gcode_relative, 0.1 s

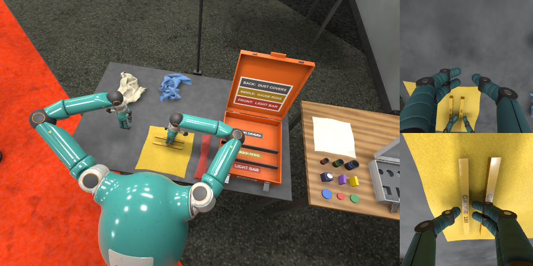R 437 0 28, 0 21 -98, -100 2 0, 20, tips 0 -19 146, 12 18 146, -12 18 147. L 449 236 104, 0 -1 -100, 100 1 0, 20, tips 0 19 146, 12 -18 146, -12 -18 147. Base. Camera -67 -209 1124, 46 3 -89, 16 -99 5

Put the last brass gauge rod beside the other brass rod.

T1 G91 G1 X-0.5 Y0.3 Z4.7 A0.0 B0.0 C0.0 S20.2
T2 G91 G1 X0.0 Y0.0 Z0.0 A0.0 B0.0 C0.0 S19.8
